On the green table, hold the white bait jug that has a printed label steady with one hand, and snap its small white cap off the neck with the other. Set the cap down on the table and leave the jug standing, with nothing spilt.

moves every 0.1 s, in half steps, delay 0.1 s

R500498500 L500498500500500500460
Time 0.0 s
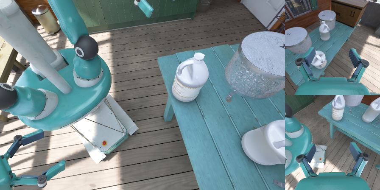C561 R443585264557558559574495433096e357537276 L515553352564542436429500430096e411536414

L500498502500500500460
L500500502500500500460
L501508506500502500460
L504518511500506500460
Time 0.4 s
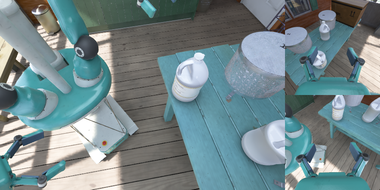C561 R443585264557558559574495433096e357537276 L515554353563542435428500430073e410535412

L510532521500508502462
L515542528500510500500
L518554535500514500500
L521568543500518500500
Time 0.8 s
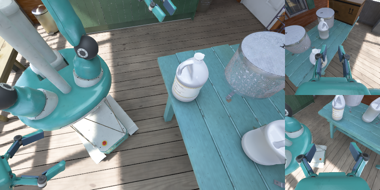C561 R443585264557558559574495433096e357537276 L518563358558543431423500436035e413530397

L527580550500522498500
L532590555498524498500
L532596555498524498500
L531600554500524498500
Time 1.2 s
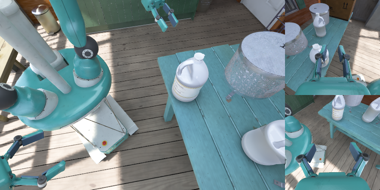C561 R443585264557558559574495433096e357537276 L524582370546541421414500449035e436527392

L532604547500524498500
L533606541498524500500
L535608529498524500500
L537608512498524498500
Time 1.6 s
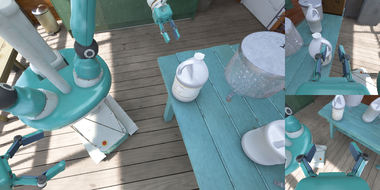C561 R443585264557558559574495433096e357537276 L531605378531540414406499466035e462537404

L533598488498522498500
L527578465498518498500
L518550462498514498500
L509524472500508500500
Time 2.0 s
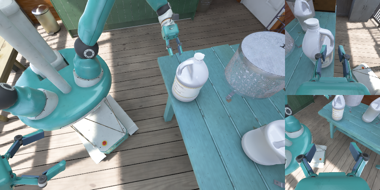C561 R443585264557558559574496433096e357537276 L537622373519537409402500480035e479549409

L504506487
hold
hold
hold
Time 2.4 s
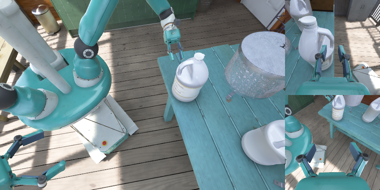C561 R443585264557558559574495433096e357537276 L538623371518538409402500481035e480549409

hold
hold
hold
L498496500
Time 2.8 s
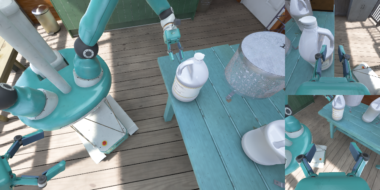C561 R443585264557558559574496433096e357537276 L538623371518538409402500481035e480549409

hold
hold
L500498500
L503502491
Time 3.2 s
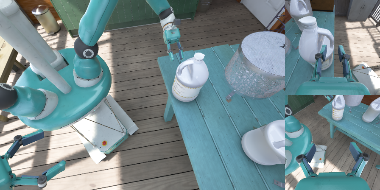C561 R443585264557558559574496433096e357537276 L537623371518538409402500481035e480549409

L505508479
L507518458
L511524445
L511522443
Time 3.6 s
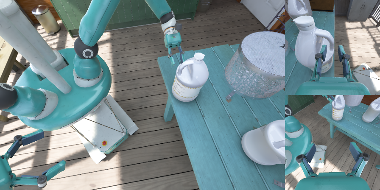C561 R443585264557558559574495433096e357537276 L539627363518538409402500481035e483550407

L508518452
L505510469
L504504485
L501500496
